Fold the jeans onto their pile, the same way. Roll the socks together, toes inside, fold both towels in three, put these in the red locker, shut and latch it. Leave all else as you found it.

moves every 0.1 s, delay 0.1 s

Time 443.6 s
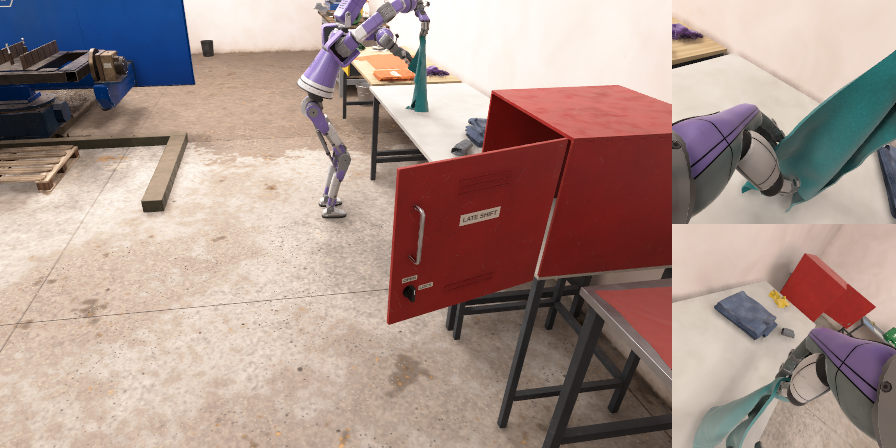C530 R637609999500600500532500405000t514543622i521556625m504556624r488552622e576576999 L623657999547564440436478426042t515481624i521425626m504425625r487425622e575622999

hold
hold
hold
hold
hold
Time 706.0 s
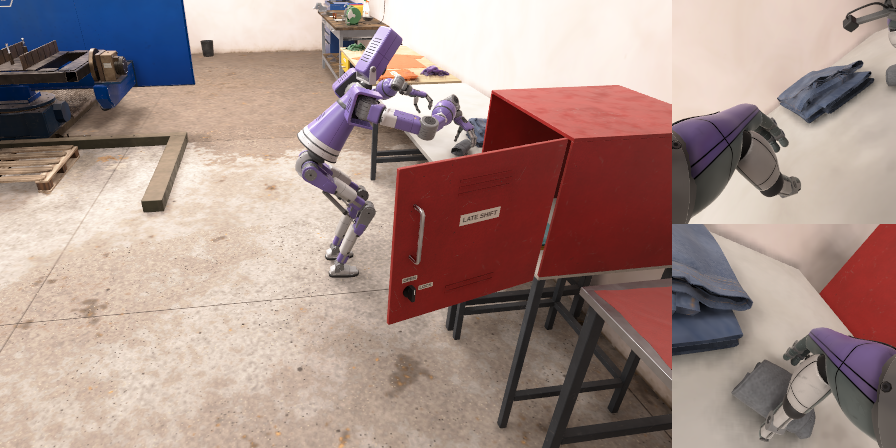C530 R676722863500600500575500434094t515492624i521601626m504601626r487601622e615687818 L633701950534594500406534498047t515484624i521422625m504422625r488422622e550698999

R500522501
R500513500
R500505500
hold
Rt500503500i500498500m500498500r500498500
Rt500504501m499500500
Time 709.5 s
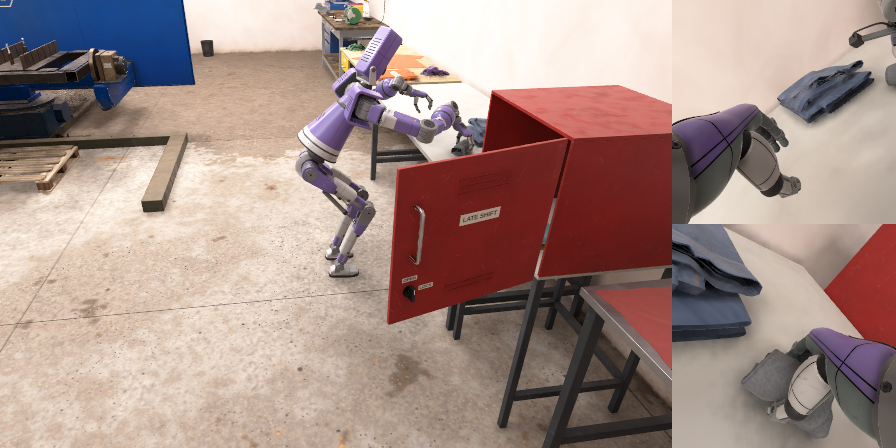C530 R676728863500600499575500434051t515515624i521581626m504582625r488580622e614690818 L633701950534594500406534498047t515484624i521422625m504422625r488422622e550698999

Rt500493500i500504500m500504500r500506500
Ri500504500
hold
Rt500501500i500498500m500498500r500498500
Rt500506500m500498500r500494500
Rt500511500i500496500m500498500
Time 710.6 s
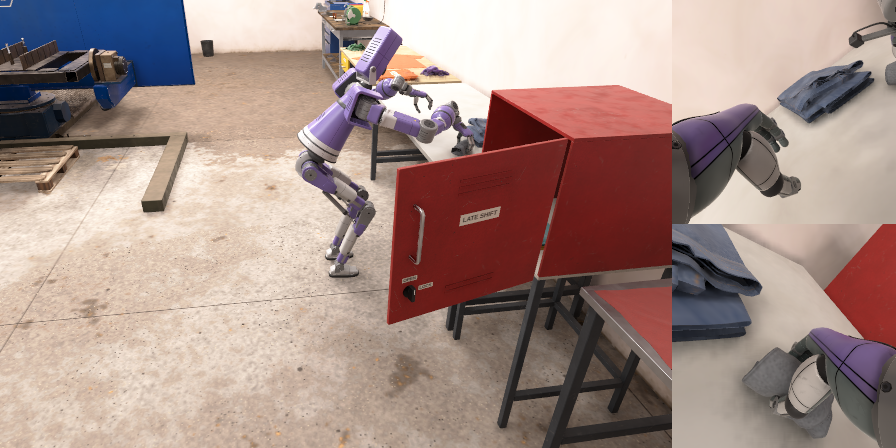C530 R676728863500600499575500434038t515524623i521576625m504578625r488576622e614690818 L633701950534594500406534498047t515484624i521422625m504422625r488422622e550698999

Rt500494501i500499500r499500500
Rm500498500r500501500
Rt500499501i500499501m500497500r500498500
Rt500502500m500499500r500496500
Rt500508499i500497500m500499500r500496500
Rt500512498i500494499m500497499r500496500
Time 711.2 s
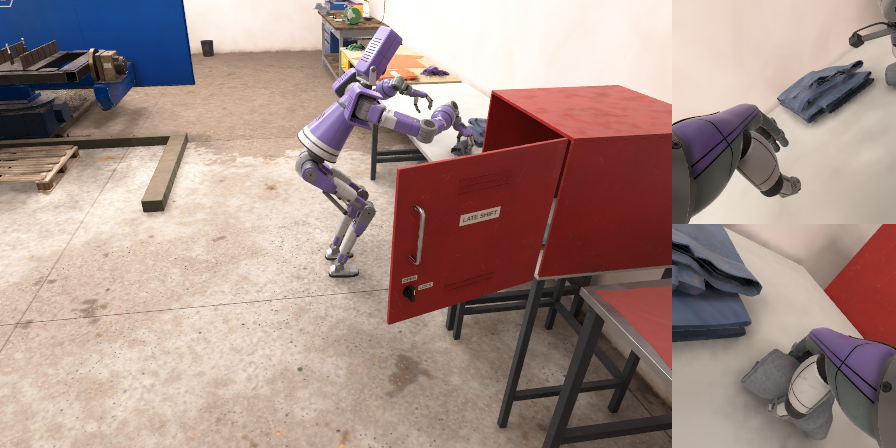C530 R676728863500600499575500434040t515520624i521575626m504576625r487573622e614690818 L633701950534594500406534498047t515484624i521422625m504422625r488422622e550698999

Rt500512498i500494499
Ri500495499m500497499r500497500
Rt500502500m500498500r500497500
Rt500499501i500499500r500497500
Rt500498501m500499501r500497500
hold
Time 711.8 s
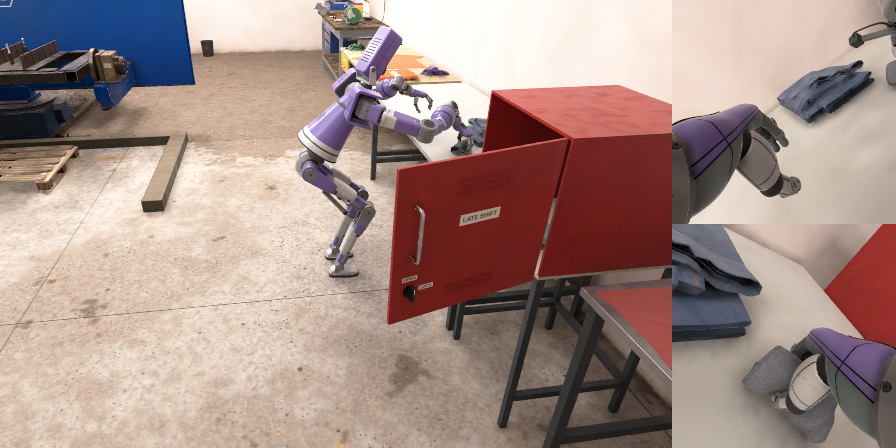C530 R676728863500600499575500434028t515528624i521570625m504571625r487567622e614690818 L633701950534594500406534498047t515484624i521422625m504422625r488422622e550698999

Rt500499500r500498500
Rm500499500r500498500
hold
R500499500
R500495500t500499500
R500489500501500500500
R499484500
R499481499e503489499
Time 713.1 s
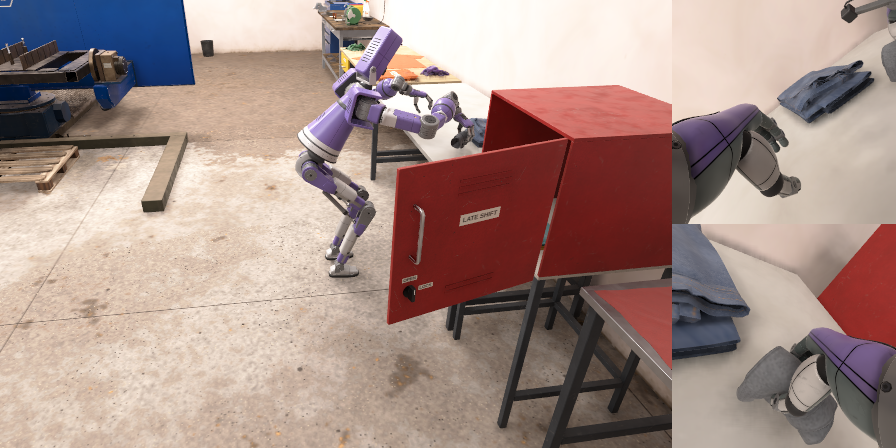C530 R674713863503600499577497436030t515526624i521570625m504570625r487566622e616683817 L633701950534594500406534498047t515484624i521422625m504422625r488422622e550698999

R493481499496496496500e500480491
R492481499496496496500e500479491
R491483499497496496500e500481492
R492486499498497497500e499484492
R494490500498498498500e499489495
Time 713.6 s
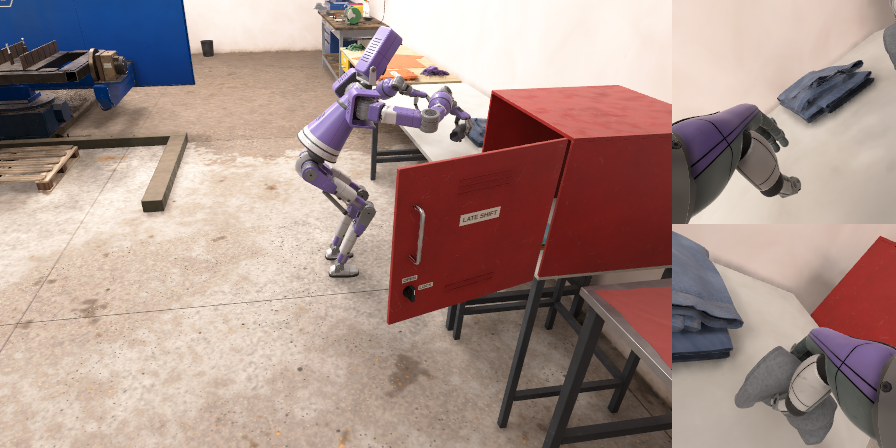C530 R670704862511599493580487442030t515526624i521570625m504570625r487566622e616673812 L633701950534594500406534498047t515484624i521422625m504422625r488422622e550698999

R497495500e500494499
hold
hold
hold
hold
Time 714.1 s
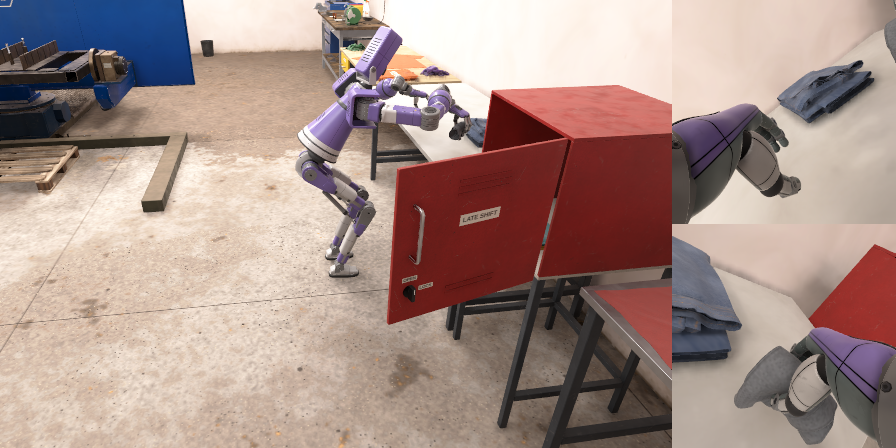C530 R669703862511599492581486443030t515526624i521570625m504570625r487566622e615672812 L633701950534594500406534498047t515484624i521422625m504422625r488422622e550698999

hold
hold
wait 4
R498499498500497499500
R496499495500494498500e495495486
R494499492499492497500t500499500m500501500r500502500
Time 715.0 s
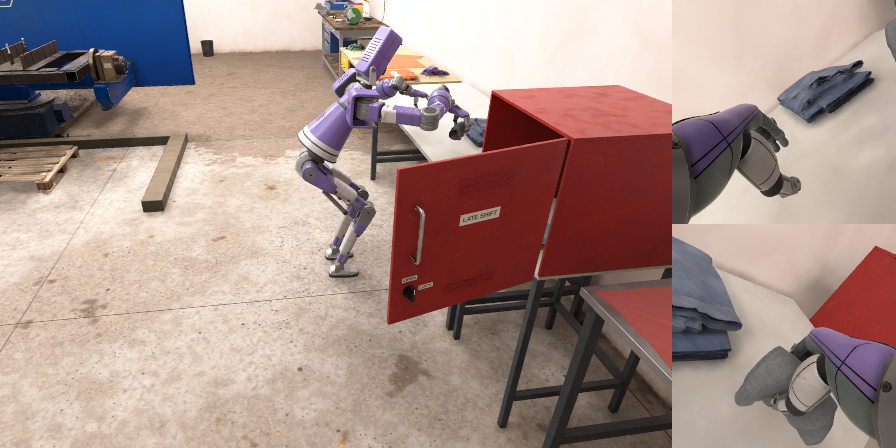C530 R669702862513599493583485446030t515526624i521570625m504570625r487566622e614671809 L633701950534594500406534498047t515484624i521422625m504422625r488422622e550698999

R492499491499491496500t500497500i500501500m500502500r500505500
R492498491499490496500t500495500i500502500r500507500
R492498491499489496500t500497500
R492499491499490497500
R492499491499490497500
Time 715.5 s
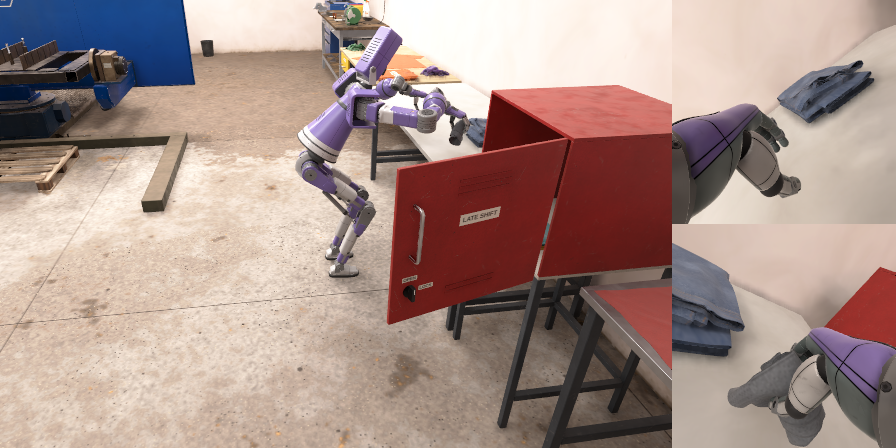C530 R665702857521597494590478462036t515521624i521572625m504572625r487573622e609671798 L633701950534594500406534498047t515484624i521422625m504422625r488422622e550698999

R493498491499490496500
R492498490500490496500
R492499490500490496500
R492499491499490496500
R492499491499490496500
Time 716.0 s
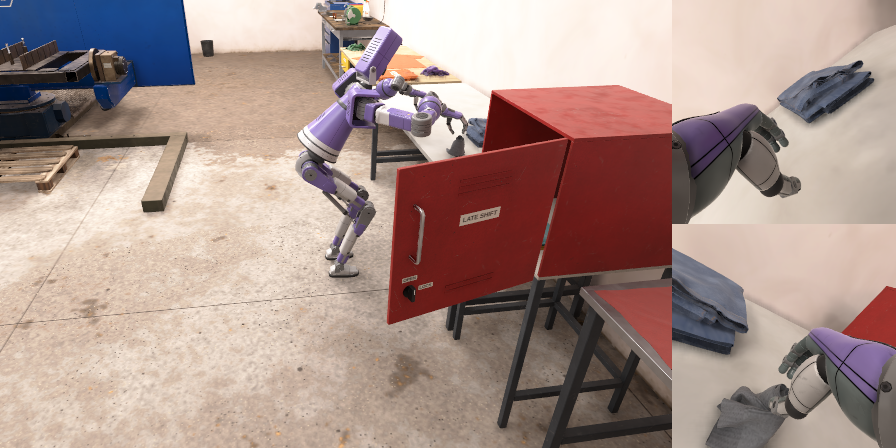C530 R661701852530595497593470480036t515521624i521572625m504572625r487573622e601672786 L633701950534594500406534498047t515484624i521422625m504422625r488422622e550698999

R493499491499490497500r500499500
R493499490499490497500t500504500i500499500m500499500
R492499490499490496500t500501500
R492499491500490496500t500503500
R492499490500489496500t500499500
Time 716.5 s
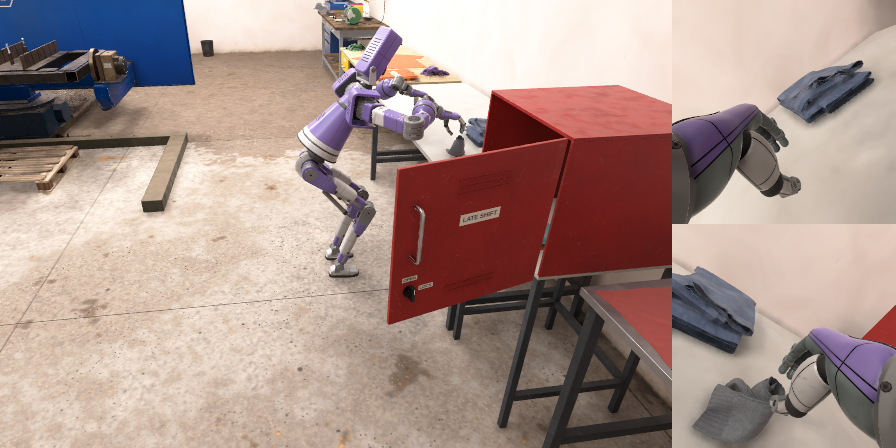C530 R657700847537593502593463498033t515524624i521571625m504572625r487572622e590672776 L633701950534594500406534498047t515484624i521422625m504422625r488422622e550698999

R493499490499490496500
R493498491499490496500
R494499493500492497500
R495499494500494498500
R498499497500497499500
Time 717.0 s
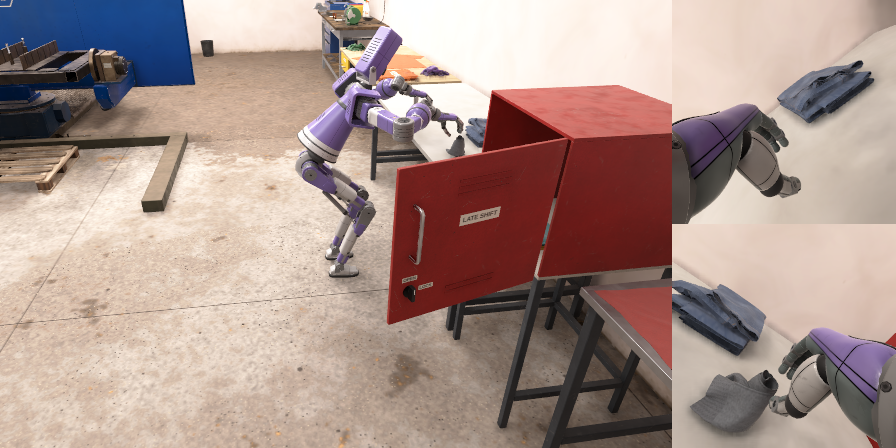C530 R654699843542591507590458514034t515523624i521571625m504572625r487572622e578671768 L633701950534594500406534498047t515484624i521422625m504422625r488422622e550698999

hold
hold
hold
R501501497502499502500t500497500i500502500m500502500r500502500
R502501493505498503500t500496500i500504500m500504500r500503500
R503500490507498504500t500494500i500506500m500506500r500506500
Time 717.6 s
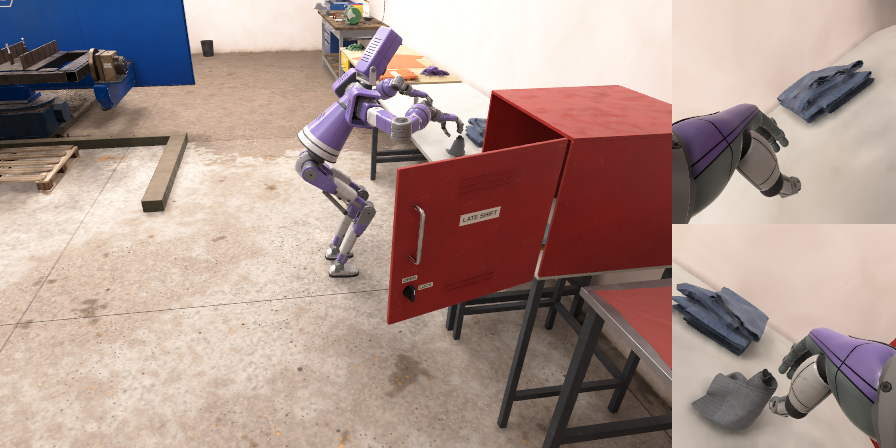C530 R654699842540591510590459514038t515520624i521573625m504574625r487574622e576671767 L633701950534594500406534498047t515484624i521422625m504422625r488422622e550698999

R504500489509498505500t500497500i500503500m500503500r500503500
R504500489510498506500t500493500i500506500m500506500r500507500
R504501489510497506500t500497500i500502500m500502500r500502500
R504501489510497506500t500493500i500507500m500507500r500507499
R504502490510497506500t500498500i500502500m500502500r500502499
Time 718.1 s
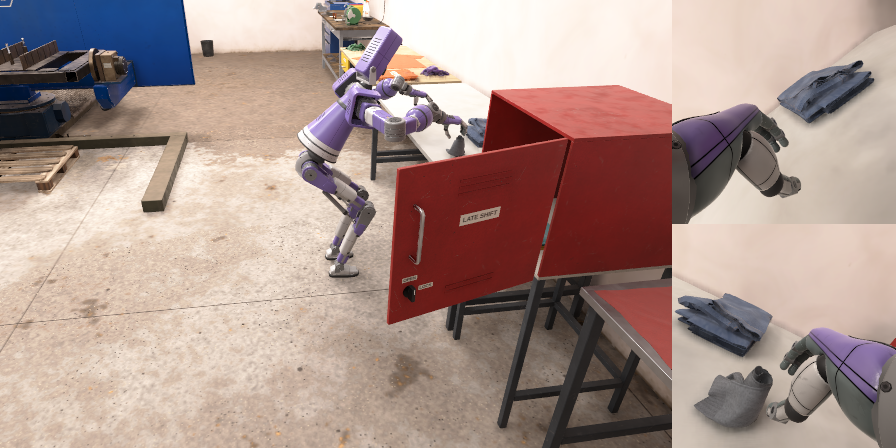C530 R656700837529592528593467512053t515513624i521581625m504581625r487581622e568669764 L633701950534594500406534498047t515484624i521422625m504422625r488422622e550698999

R504502491510497506500t500493500i500507500m500507500r500507500
R504502491510497505500t500498500i500502500m500502500r500501500
R504501492510498505500t500493500i500506500m500506500r500506500
R504502494510498506500t500498500i500501500m500501500r500501500
R504503495510498506500t500494500i500506500m500506500r500507500
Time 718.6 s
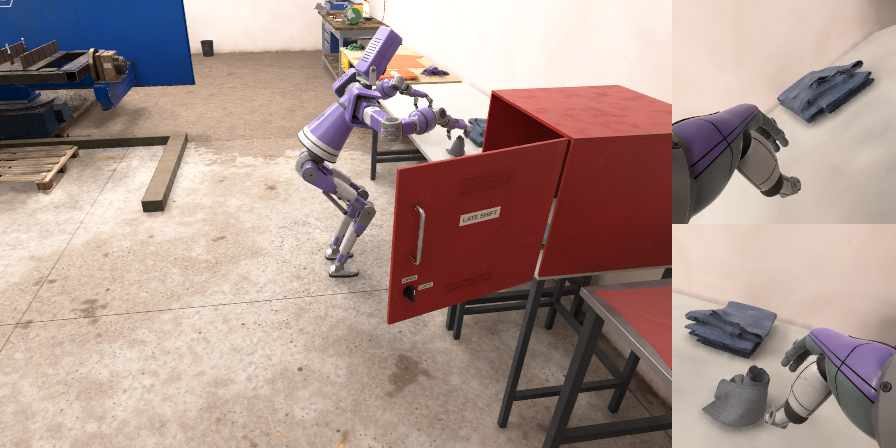C530 R657701833518587546596474511067t515506624i521588625m504588625r487588622e565669763 L633701950534594500406534498047t515484624i521422625m504422625r488422622e550698999

R504503496510498505500t500498500i500502500m500502500r500502500
R504503496510499505500t500493500i500507500m500507500r500506500
R504504497510499505500t500498500i500502500m500502500r500501500
R504505497510499505500t500494500i500506500m500506500r500506500
R504506497510499505500t500498500i500502500m500502500r500503500
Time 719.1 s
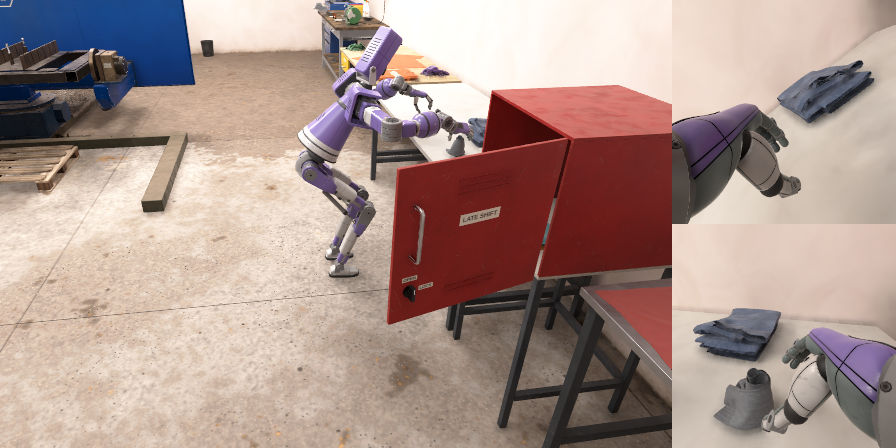C530 R659702832509578562598482510080t515500624i521594625m504594625r487594622e566670763 L633701950534594500406534498047t515484624i521422625m504422625r488422622e550698999

R505506497511499505500t500493500i500506500m500507500r500507500
R505505497511499505500t500498500i500502500m500502500r500502500
R505506497510499505500t500496500i500505500m500505500r500505500
R504507498510499505500i500503500
R504508498510499505500t500496500i500503500m500504500r501504500
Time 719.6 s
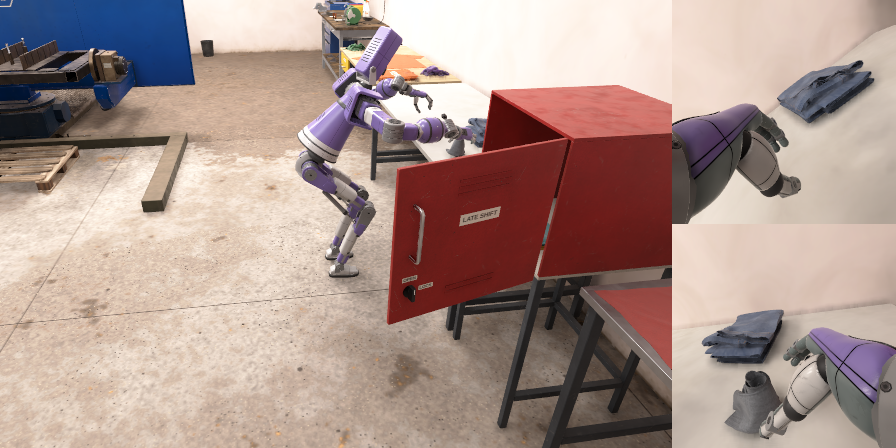C530 R661705831500565576599489509094t515492624i521602625m504601625r487602622e568672764 L633701950534594500406534498047t515484624i521422625m504422625r488422622e550698999

R505508498510499505500i500502500m500503500
R505508498510499505500t501498500r500502500
R505509499510499505500t500498500i500502500m500502500r500503500e509505504
R505510499511499506500e508505504
R505508500510500505500t500498499i500502499m500502499
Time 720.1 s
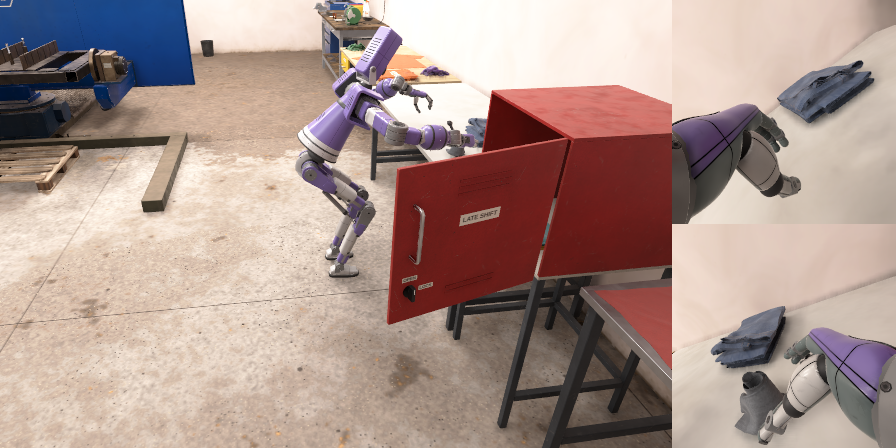C530 R664709831493549587599497510096t515489623i521604625m504605626r488606622e573675766 L633701950534594500406534498047t515484624i521422625m504422625r488422622e550698999

R504508500508500504500m500502500
R503506500506500503500i500501500
hold
hold
R500500499500500500500
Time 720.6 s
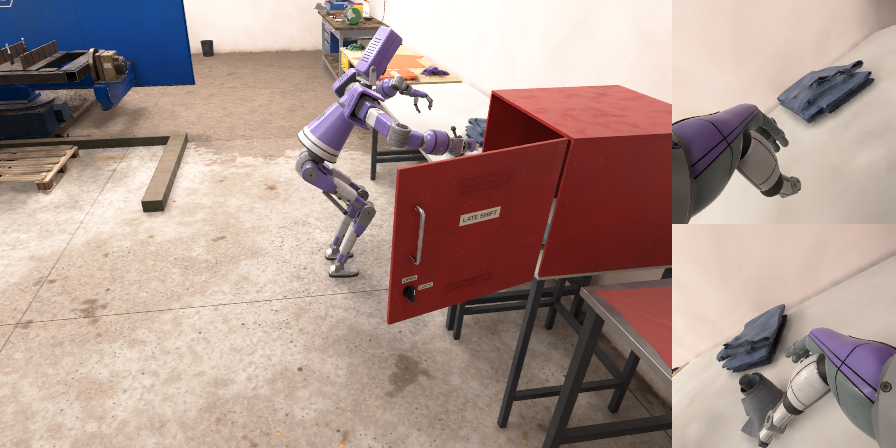C530 R665711831491541591599500510096t515488623i521606624m504607625r488607622e575677767 L633701950534594500406534498047t515484624i521422625m504422625r488422622e550698999

hold
R500500500
R500500501
R500501504
R499504509e500506501
R499506514e501509502
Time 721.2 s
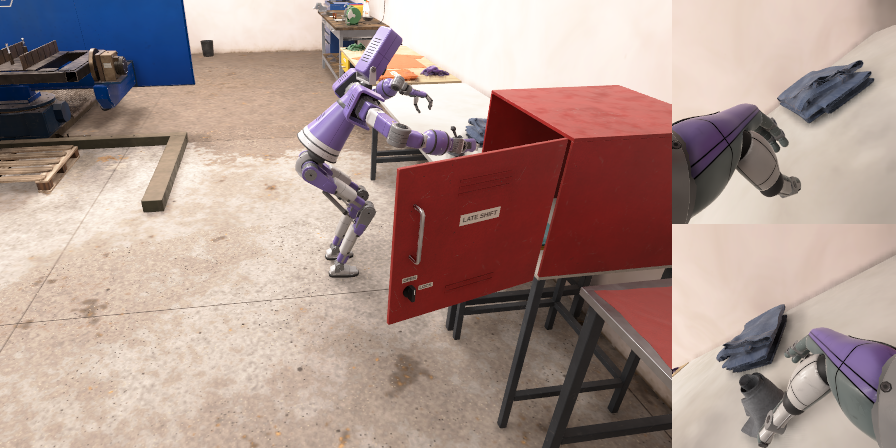C530 R665711832491541591600500510096t515488623i521606624m504607625r488607622e575678767 L633701950534594500406534498047t515484624i521422625m504422625r488422622e550698999

R498507516e504509503
R499506517e503508503
R499507517501500500500e503509503
R499507517e504510504
R499507517e503510504
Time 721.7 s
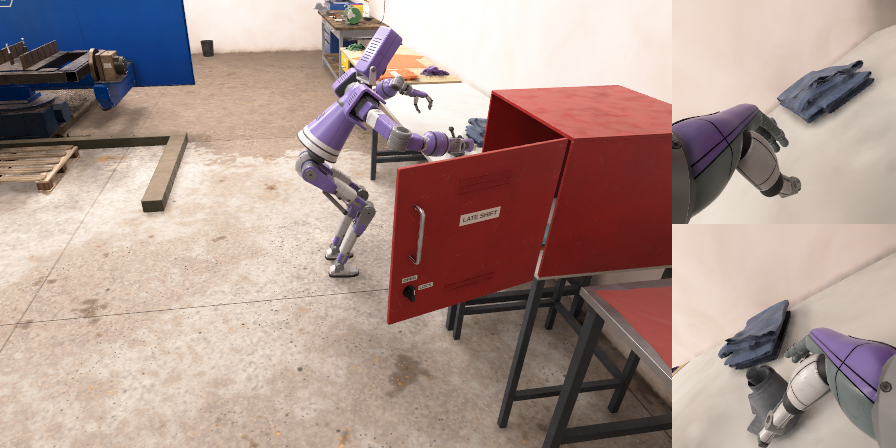C530 R664715841491540591599500510096t515488623i521606624m504607625r488607622e576683769 L633701950534594500406534498047t515484624i521422625m504422625r488422622e550698999

R498507517e503510504
R498507517e503511504
R499505513
R500504510
R500502505
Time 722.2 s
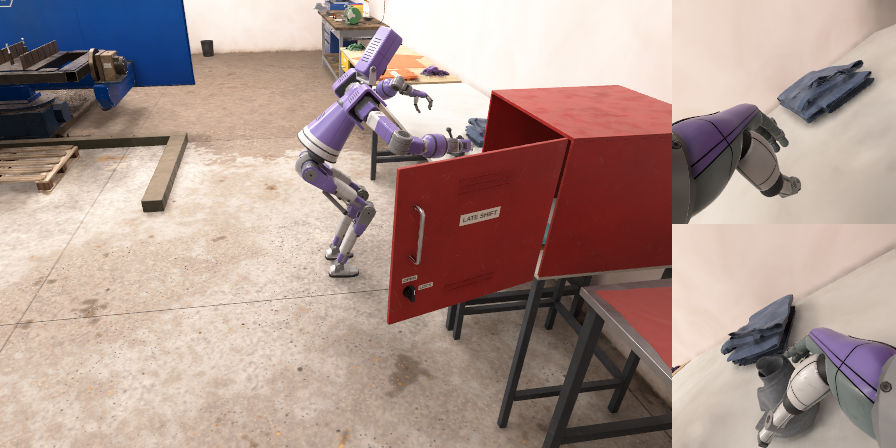C530 R663718849491540591599500510096t515488623i521606624m504607625r488607622e578687771 L633701950534594500406534498047t515484624i521422625m504422625r488422622e550698999

hold
hold
Rt500506502i500497501m500497500r500498500
Rt500512502i500492501m500491500r500492500
Rt500514501i500489501m500488500r500489500
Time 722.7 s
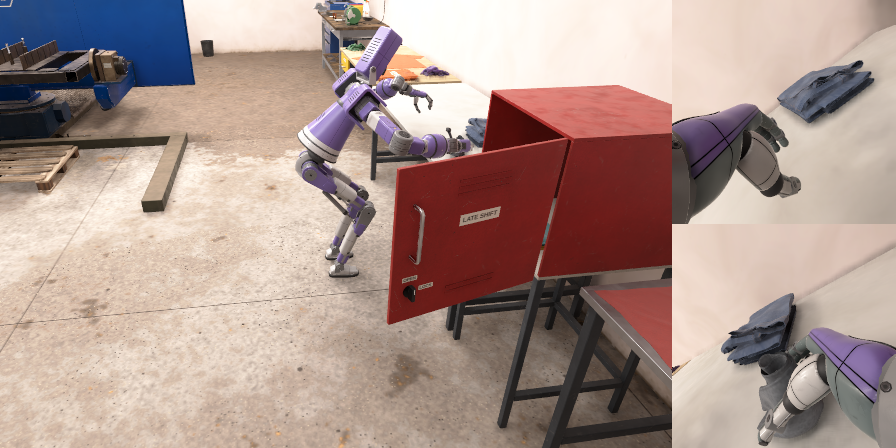C530 R663718850491540591599500510094t515493624i521601625m504603625r488603622e578688771 L633701950534594500406534498047t515484624i521422625m504422625r488422622e550698999

Ri500489500m500489500r500489500
Rt500499501i500500501m500501500r500496500
Rt500501500i500499501m500502500r500497500
Rt500494498i500498499m500496499r500498500
Rt500498499i500499499m500496500
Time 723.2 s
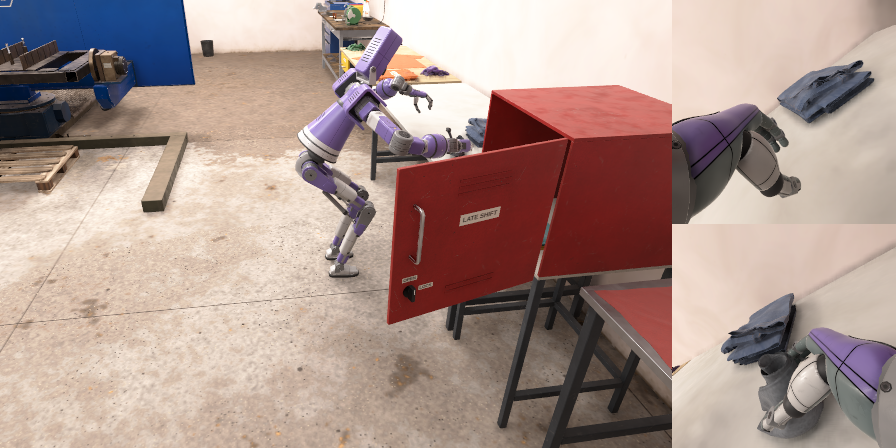C530 R663718850491540591599500510078t515500626i521592626m504595625r488592622e578688771 L633701950534594500406534498047t515484624i521422625m504422625r488422622e550698999

Rt500499499i500499499m500496500
Rt500502499i500498500
Rt500503500i500498500
Rt500501500
Rt500504500i500497500m500498500r500493500
Rt500501500i500498500r500499500
Rt500506500i500493500m500493500r500495500
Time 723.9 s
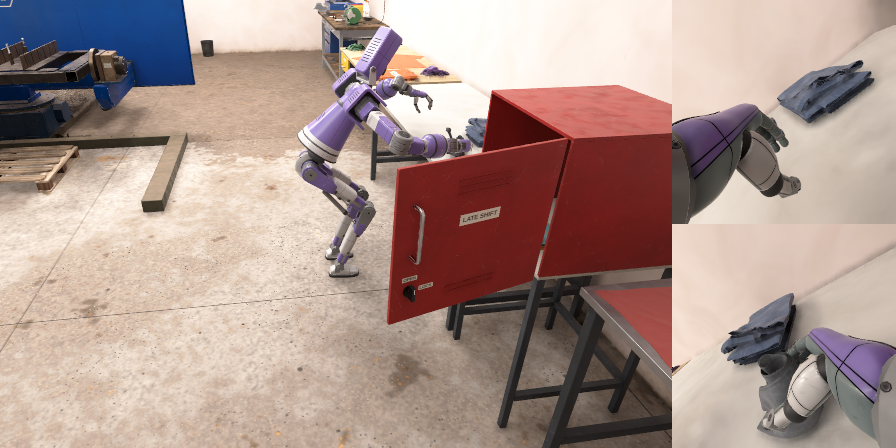C530 R663718850491540591599500510071t515503625i521589625m504590625r488588622e578688771 L633701950534594500406534498047t515484624i521422625m504422625r488422622e550698999

Rt500510500i500489500m500488500r500491500
Rt500511500i500494500r500490500
Rt500508500i500495500m500495500r500495500
Rt500503500m500498500r500498500
Rt500499500i500499500r500498500
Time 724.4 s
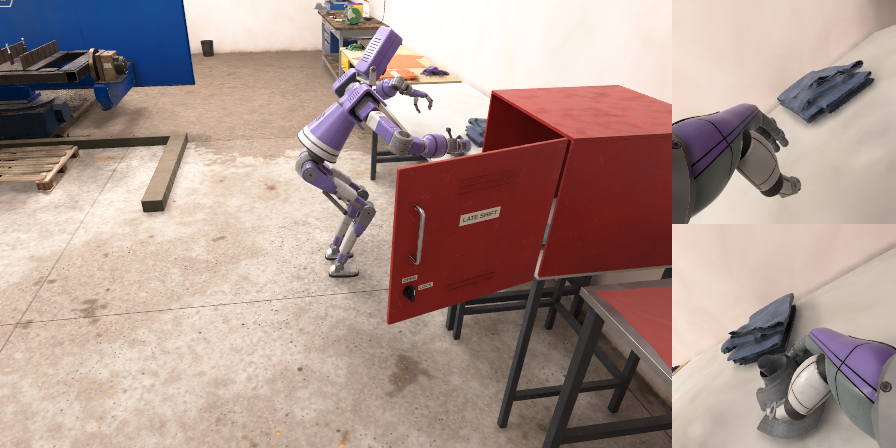C530 R663718850491540591599500510049t515515625i521579625m504578625r488579622e578688771 L633701950534594500406534498047t515484624i521422625m504422625r488422622e550698999

Rt500503500i500497500m500497500r500493500
Rt500509498i500494499m500496499
Rt500512498i500493499m500495499r500495500
Rt500510498i500493499m500495499r500496500
Rt500507500i500495500m500495500r500496500
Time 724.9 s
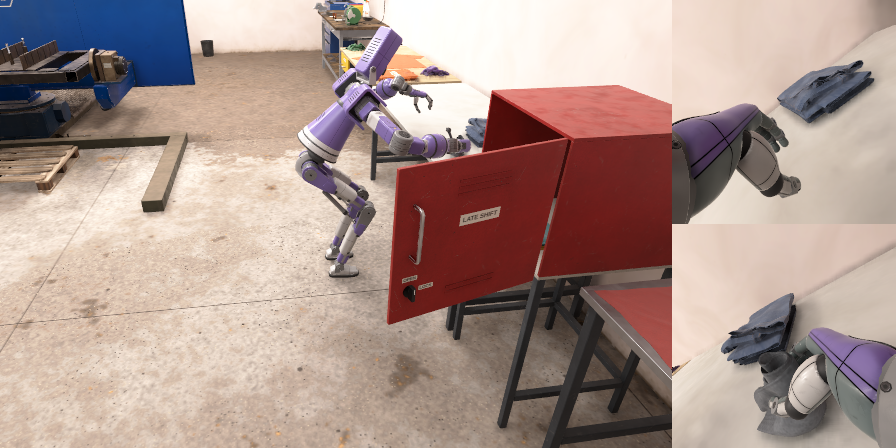C530 R663718850491540591599500510032t515525623i521571625m504572624r488571622e578688771 L633701950534594500406534498047t515484624i521422625m504422625r488422622e550698999

Rt500505500i500496500m500496500r500496500
Rt500505500i500495500m500496500r500495499
Rt500506499i500495500m500495500r500495499
Ri500495500m500495500r500495500
Rt501506499i500495499m500495500r500496500
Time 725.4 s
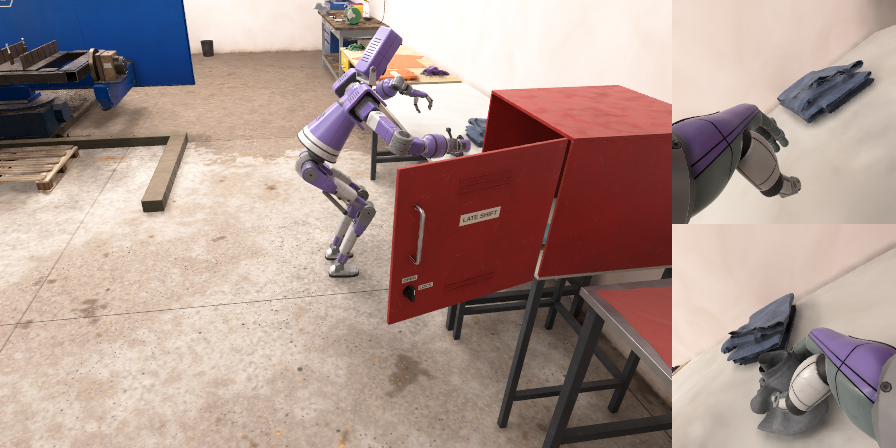C530 R663718850491540591599500510020t515530623i521565625m504566625r488565622e578688771 L633701950534594500406534498047t515484624i521422625m504422625r488422622e550698999

Rt501506499i500495499m500495499r500496500
Rt501507499r500496500
Ri500495499m500496499
Rt500508498r500497500
Ri500495499m500496499r500497499
R500499500m500496499
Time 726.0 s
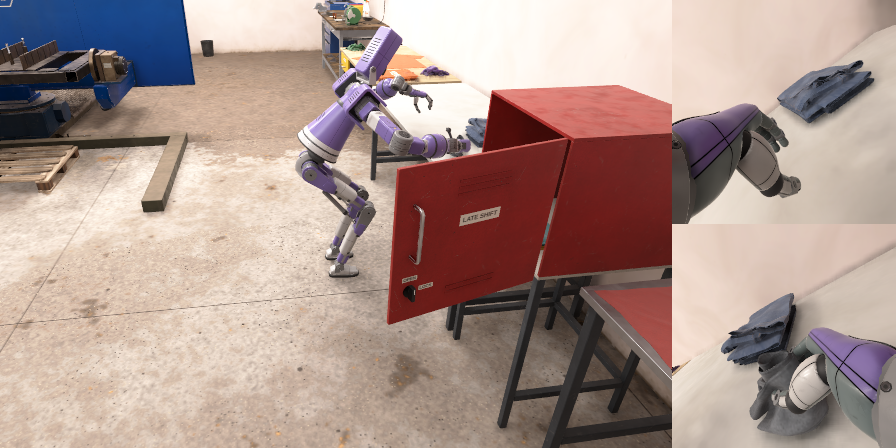C530 R663718850491540591599500510017t515531623i521562625m504563625r488560622e578688771 L633701950534594500406534498047t515484624i521422625m504422625r488422622e550698999

R500494500498499499500
R499486499497499499500t501509498i499495499r500498500
R499479498495500498500m500496499
R499476498494500497500r500497500
R499479498494500497500i500494499
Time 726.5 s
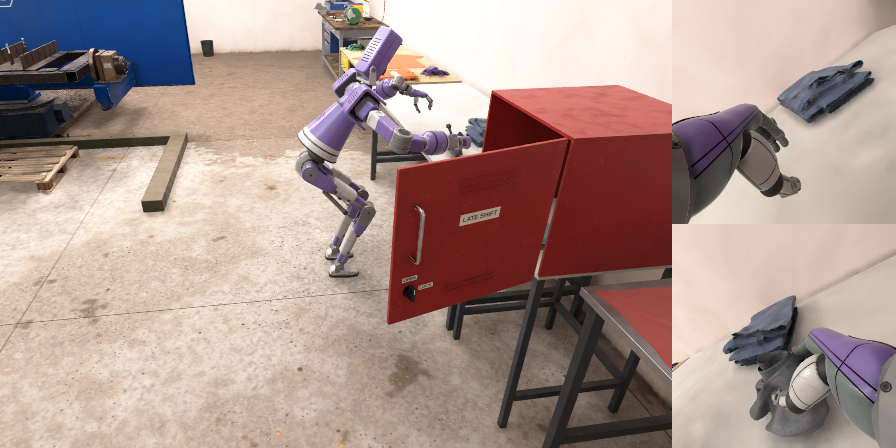C530 R663712849491545589599498511016t516531624i521562625m504562625r487559622e578682769 L633701950534594500406534498047t515484624i521422625m504422625r488422622e550698999

R499485498494500498500m501496499
R499490498493501497500t500510498i500494498
R499493498492502497500i500494498m500495499r500497499
R498494499492501497500
R498494499492501496500t501511497i500494498
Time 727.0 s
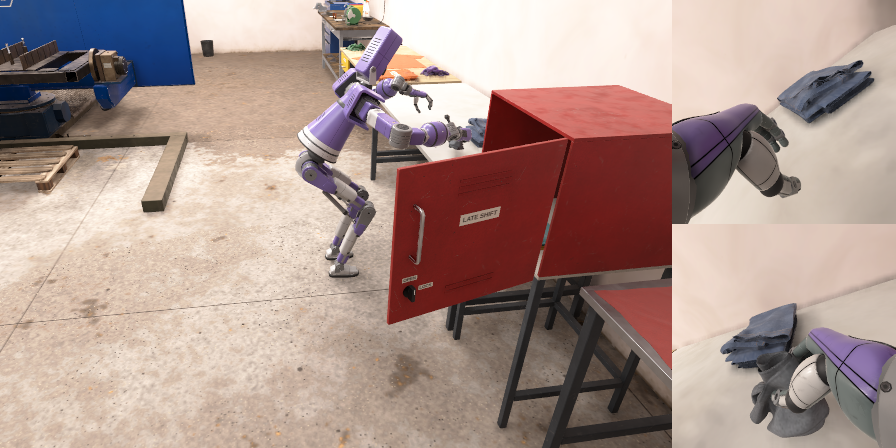C530 R663706848495557582599495510015t516531624i521561625m504561626r487558622e576677768 L633701950534594500406534498047t515484624i521422625m504422625r488422622e550698999

R498495498492502496500m500495498r500497499
R498494498491502497500i499493498
R498494499491501497500
R498495499492501497500
R498496499492502497500
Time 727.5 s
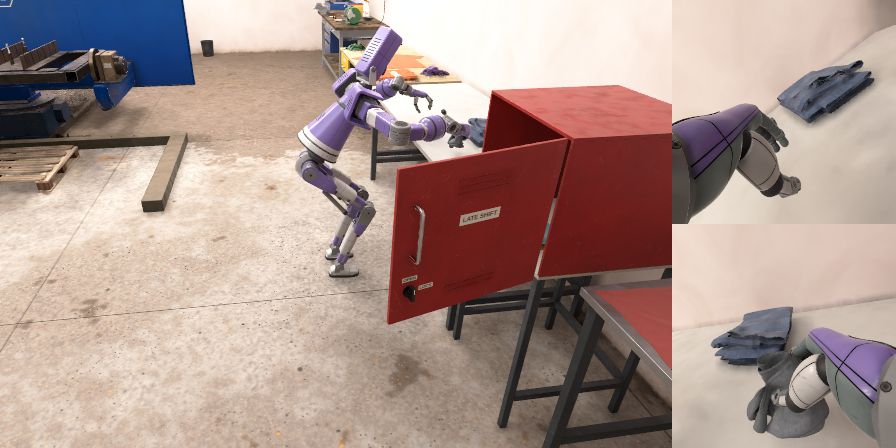C530 R662704847501569572599490509015t516531624i521561625m503560626r487557622e575674767 L633701950534594500406534498047t515484624i521422625m504422625r488422622e550698999

R498496498492502496500
R498496499492501496500
R498496499491501497500
R498496499492501497500
R498496498492502497500
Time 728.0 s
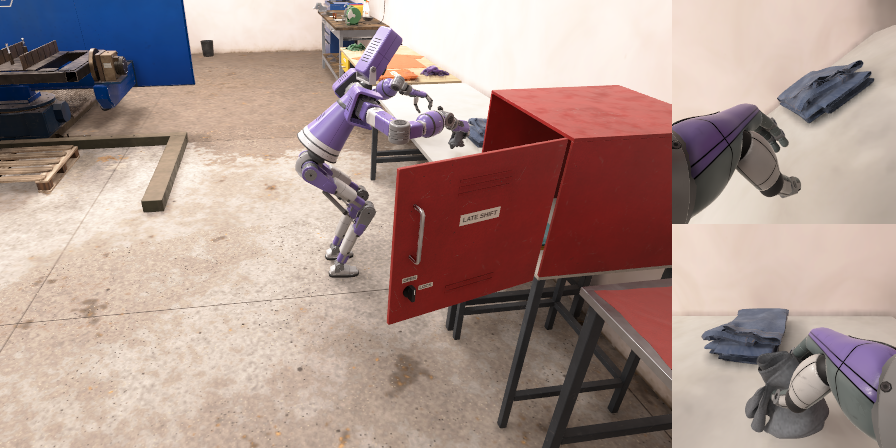C530 R661702845507579561599485508015t516531624i521561625m503560626r487557622e575673767 L633701950534594500406534498047t515484624i521422625m504422625r488422622e550698999

R498496499492502496500
R498496499491502496500
R498497499492501497500t500511497
R498497499492501497500
R498498499492501497500
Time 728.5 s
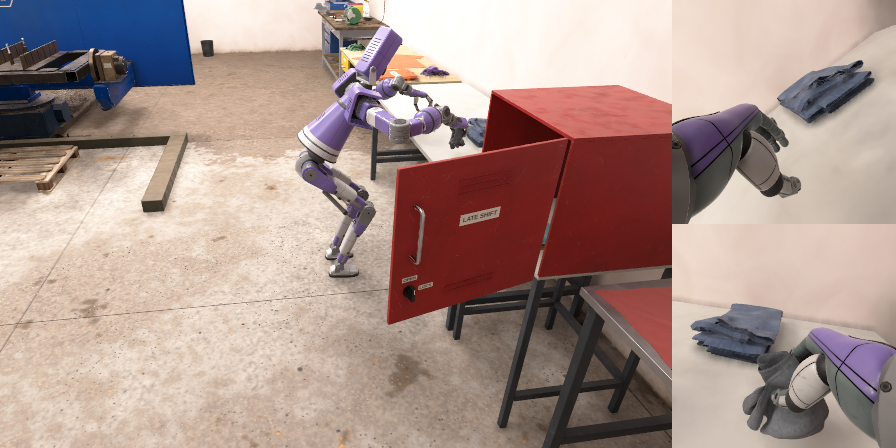C530 R660700844514586548598480508015t516531624i521561625m503560626r487557622e575672767 L633701950534594500406534498047t515484624i521422625m504422625r488422622e550698999

R498497499492502497500
R497497499491502496500
R497498499491501496500
R497499499492501497500
R498499499492502497500
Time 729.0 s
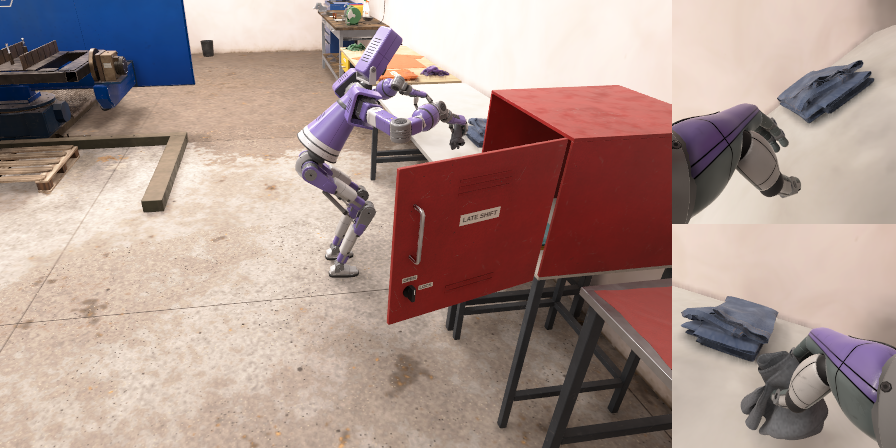C530 R659699843521592534596475509015t516531624i521561625m503560626r487557622e577672768 L633701950534594500406534498047t515484624i521422625m504422625r488422622e550698999

R498498499492502497500
R497498499491501496500
R497499499491501496500
R497499499492502497500e504496502
R497499499492502497500
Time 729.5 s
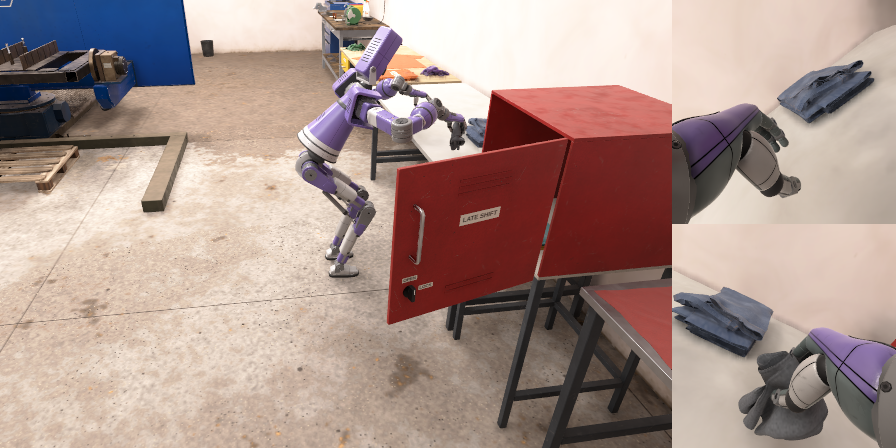C530 R658699842528594519595470510014t516531624i521561625m503560626r487557622e579671769 L633701950534594500406534498047t515484624i521422625m504422625r488422622e550698999

R497499499492501497500
R497500500492501497500
R498500499492502497500
R497500499491502496500
R497500499491501496500
